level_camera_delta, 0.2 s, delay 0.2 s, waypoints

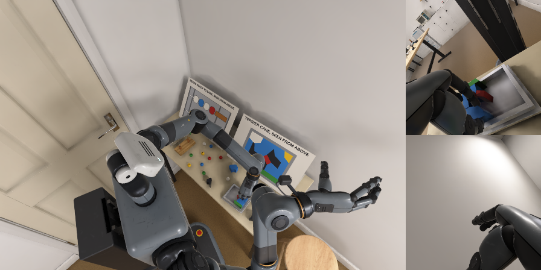R 324 576 264, 64 13 76, 77 -23 -60, 96, tips 17 -13 122, 29 106 123, 6 107 125, -18 107 121. L 116 1198 458, 8 100 0, 52 -4 86, 8, tips 17 -29 123, 25 -63 124, 6 -45 63, -14 -43 56. Base. Camera 1249, -7 81 58, 100 9 0

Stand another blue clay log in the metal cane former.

R500501500 L500501500500500501503t500502500i500498500m500500501r500500500 B500500500
